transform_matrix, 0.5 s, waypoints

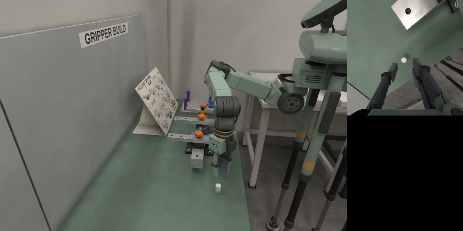R 461 444 105, 0 -1 -100, -46 -89 1, 36. Base. Camera 389 1102 644, 31 -84 -45, -94 -35 -1
matrix: 0.886 -0.463 0.002 0.461 -0.463 -0.886 -0.009 0.444 0.006 0.007 -1.000 0.105; gripper: 0.036
base: 0.000 0.000 0.000

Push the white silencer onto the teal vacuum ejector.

matrix: 0.890 -0.455 0.002 0.458 -0.455 -0.890 0.000 0.450 0.002 -0.001 -1.000 0.030
